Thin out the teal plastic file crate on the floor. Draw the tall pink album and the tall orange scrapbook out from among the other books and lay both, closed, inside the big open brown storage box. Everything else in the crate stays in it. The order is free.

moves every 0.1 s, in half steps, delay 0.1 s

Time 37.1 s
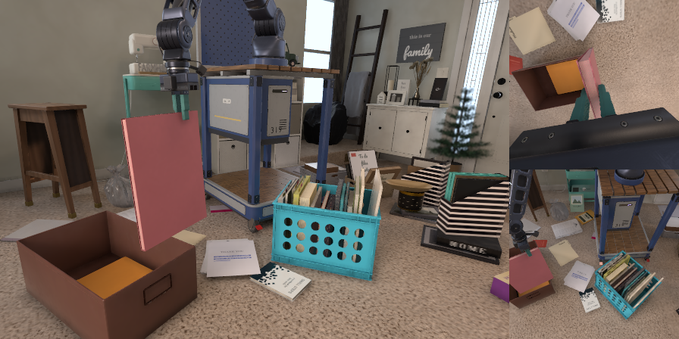C515 R443526478506600498584494446018e464367554

R418536466e452566497
R448522479
hold
hold
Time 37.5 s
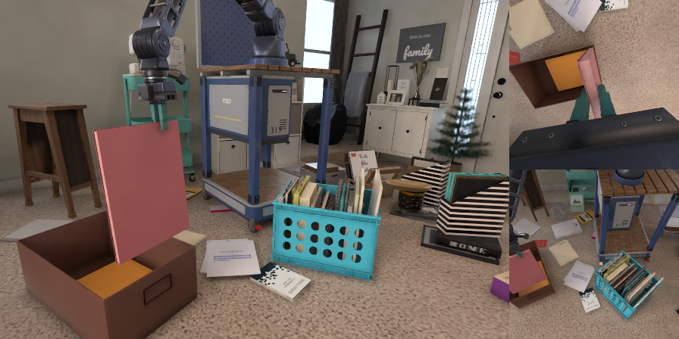C515 R431532473506600497583493444018e456379553

hold
hold
hold
R493518505496500499500
R484542510494500497500
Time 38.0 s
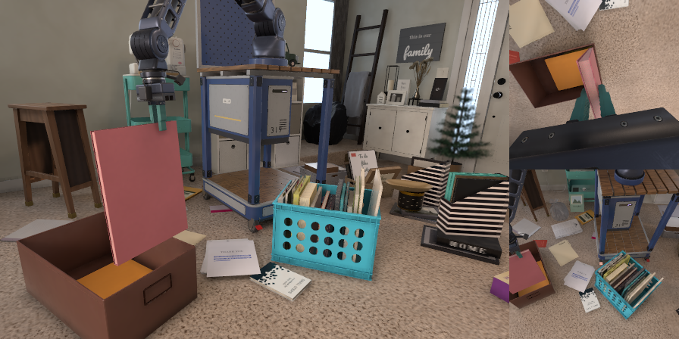C515 R430532472506600497583493444018e455380553

R473576518493500493500
R467602522491500489500
R460618527490500486500
R459628531490502486500
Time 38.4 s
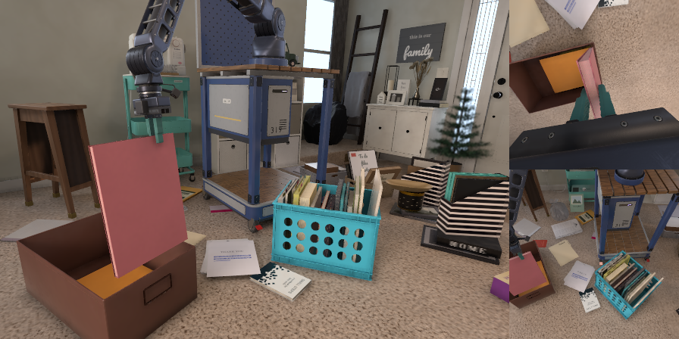C515 R426545475511599493582487445018e448388554

R457632530490502486500
R457634530490502486500
R455634530490500486500
R457630530490500486500
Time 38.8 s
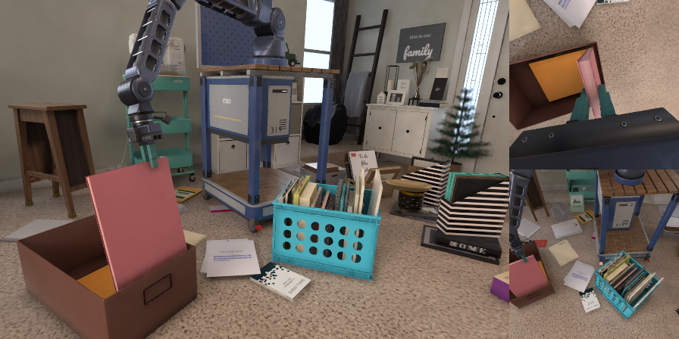C515 R420566479519597488581478445018e435407559

R464622525490500488500
R473612522491500491500
R482594514
R486576510497500495500
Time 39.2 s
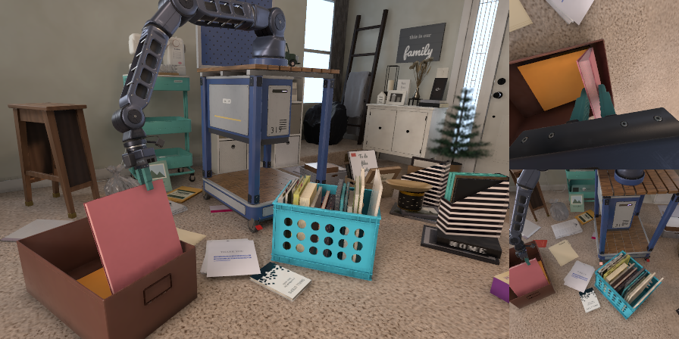C515 R414585483525595483579470447018e427429566

R473558516493500491500
R455546530488500484500
R435542543483502479500e434594596
R426540550479502475500
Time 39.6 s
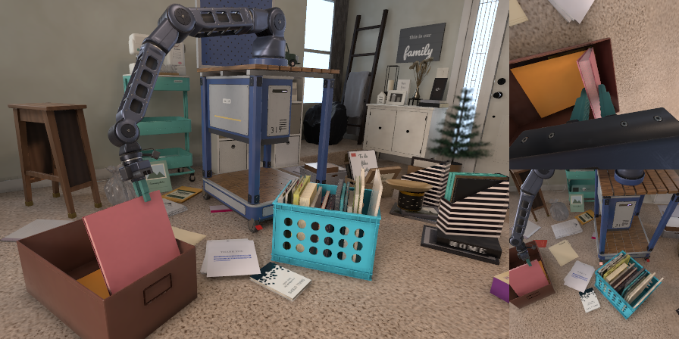C515 R410595486531593480577463449018e423443571

R428542551481502475500
R435540545485502476531
R460530529489502480500
R484518512490502484540
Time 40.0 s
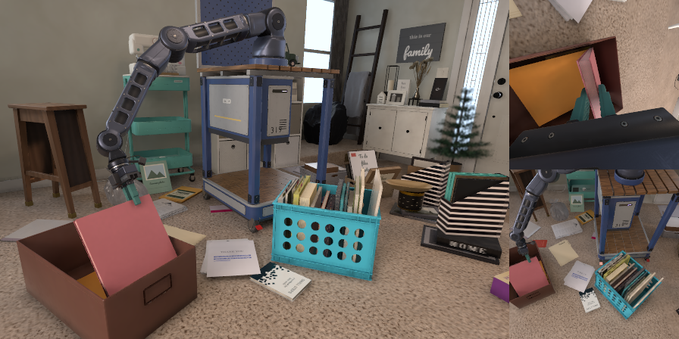C515 R399601493544585471571447453018e415460587

R505508497492502487540
R514504490491502489540
R516504488490500488540
R516506490490502488540
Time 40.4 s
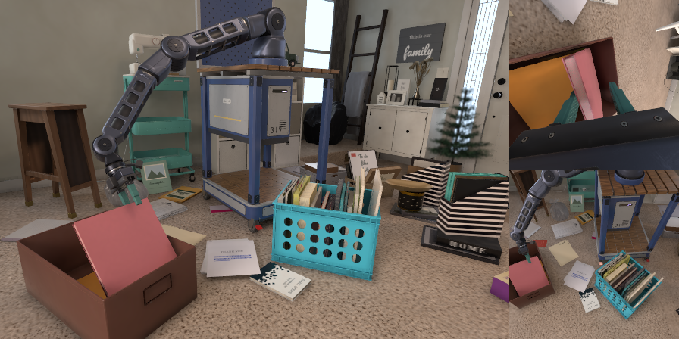C515 R399603493550580467566440455058e415468590

R500518498490504497540
R481534509491510507540
R465552517489514519520
R455566522486518524500
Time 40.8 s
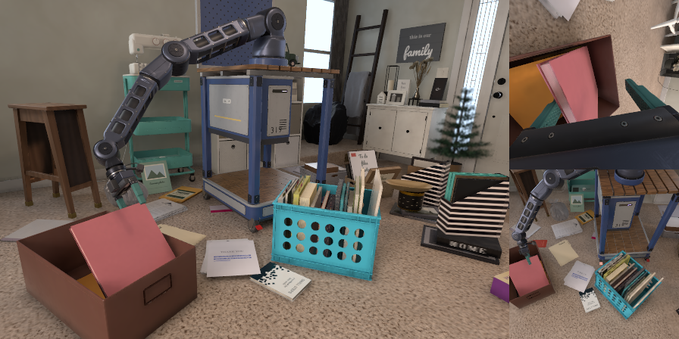C515 R398606493549578461565437456110e416473593

R450574525486520528500
R446580527486522530500
R448582525483520532500
R450584523483520532500
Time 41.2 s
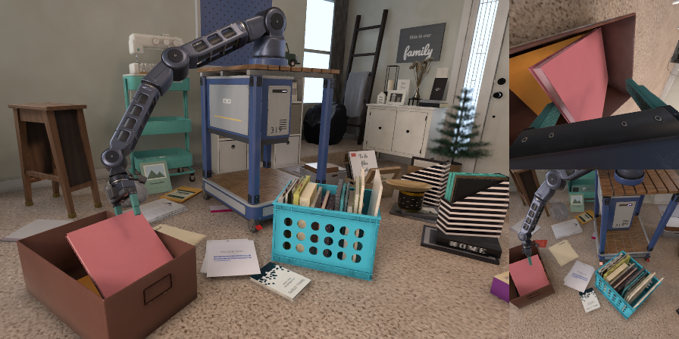C515 R391618497533581451569444454110e414478599

R455586522483520532500
R459584518484518530500
R468572516486516526500e532564517
R476556511489512521500e531540492
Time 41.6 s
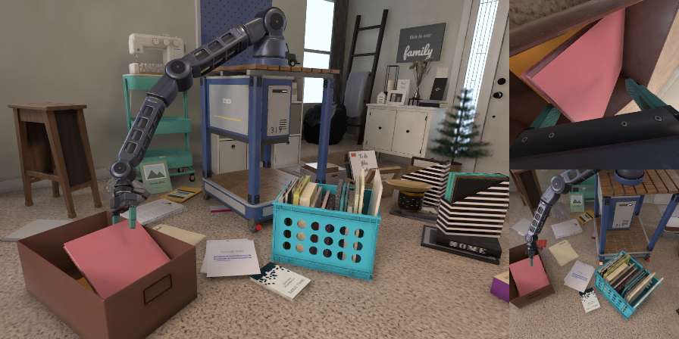C515 R383631500514580441573451452110e417489606

R483544508494510517500e530518470
R487530506496506512500e524510471
R492516503497504508500e515504480
Re507502491
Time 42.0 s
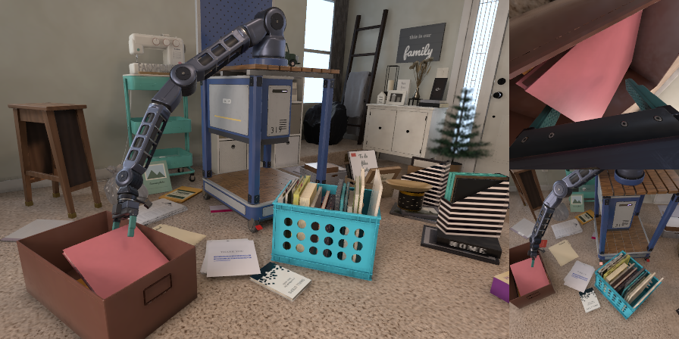C515 R381638501505578438574455450110e422494604

hold
hold
R500500500
hold
R491500505
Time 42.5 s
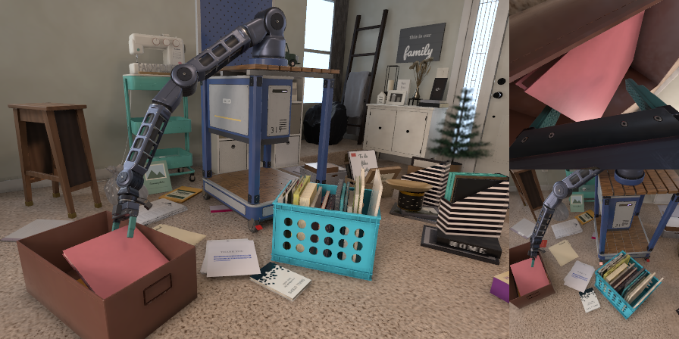C515 R380639501503578437574456450110e422495603

R482498514
R471498520e500500500
R466498524e500498498
R469488520
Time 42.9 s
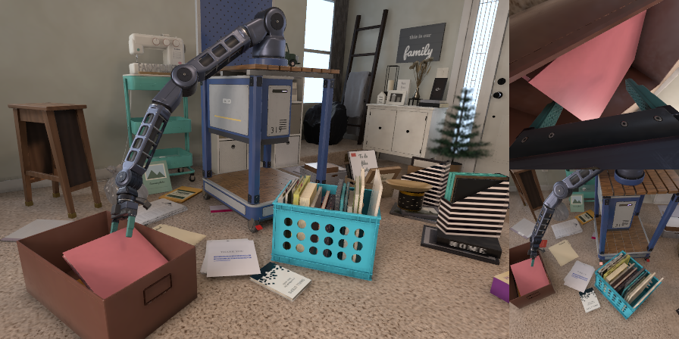C515 R378639503504578437574456450110e422495603

R473472516
R482444512
R489414509
R494386503
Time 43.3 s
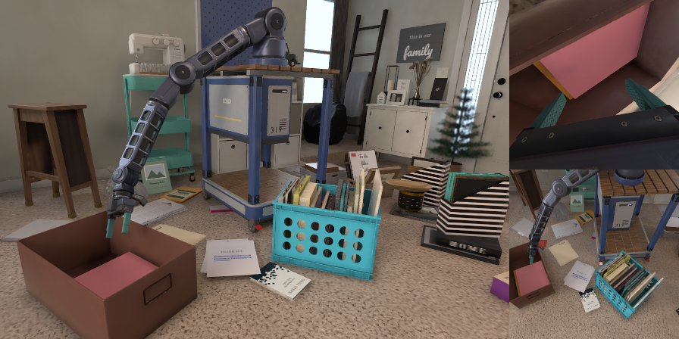C515 R374635506503578437574456450110e419491604

R500372502
R502366500
R502364502
R502374500
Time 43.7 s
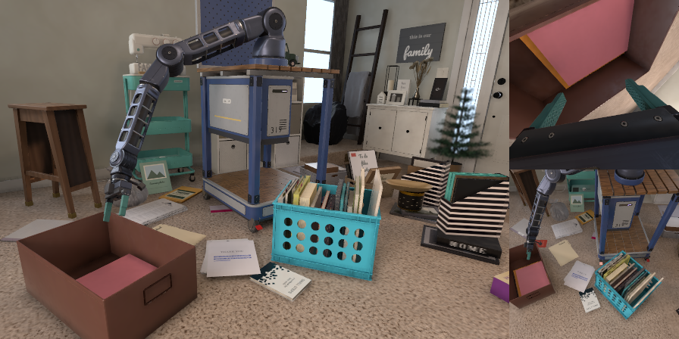C515 R373617506503578437574456449110e405471610

R500392502
R502424500
hold
hold
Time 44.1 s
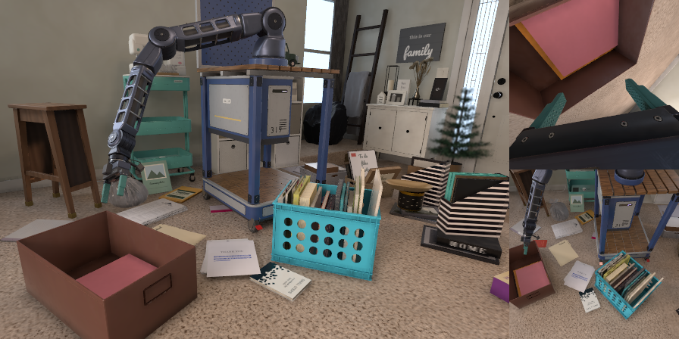C515 R373599507503578437574456449110e397454615

hold
hold
hold
hold
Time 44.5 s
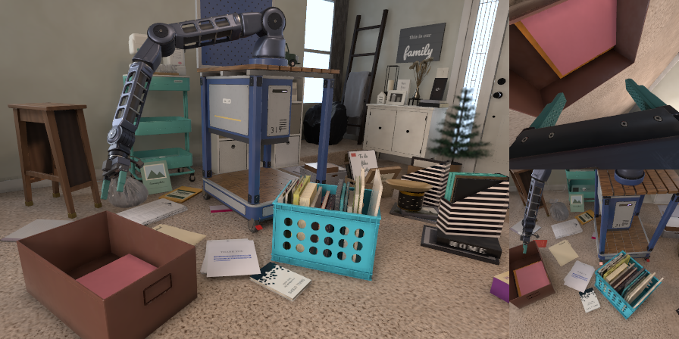C515 R373597507503578437574456450110e396452615

hold
hold
hold
hold
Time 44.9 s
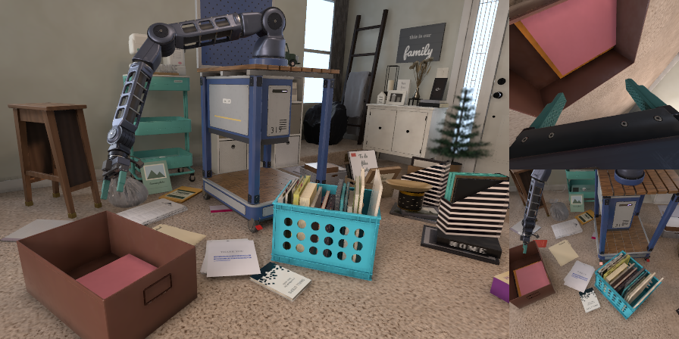C515 R373597506503578437574456450110e396452615

hold
hold
hold
hold
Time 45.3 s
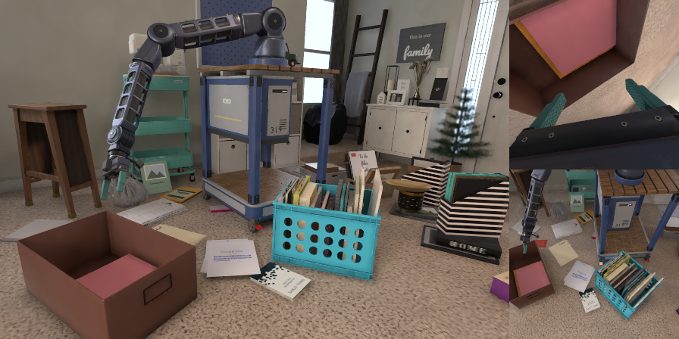C515 R373597506503578437574456450110e396452615

done
